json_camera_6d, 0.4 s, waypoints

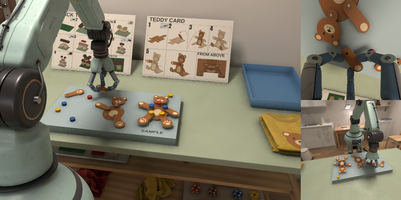R -195 -44 1232, -2 86 51, -96 -16 24, 35, tips 0 -25 132, 22 12 132, -22 12 132. Base. Camera 657, 1 -86 -51
{"arm": {"position": [-0.195, -0.044, 1.232], "rotation": [-0.288, 0.482, -0.828, -0.958, -0.159, 0.240], "gripper": 0.035, "thumb": [0.000, -0.025, 0.132], "index": [0.022, 0.012, 0.132], "middle": [-0.022, 0.012, 0.132]}, "base": [0.000, 0.000, 0.000]}

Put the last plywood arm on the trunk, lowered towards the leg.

{"arm": {"position": [-0.171, -0.025, 1.200], "rotation": [-0.867, 0.236, -0.439, -0.498, -0.445, 0.745], "gripper": 0.032, "thumb": [0.000, -0.025, 0.132], "index": [0.019, 0.012, 0.132], "middle": [-0.020, 0.012, 0.131]}, "base": [0.001, 0.000, 0.000]}
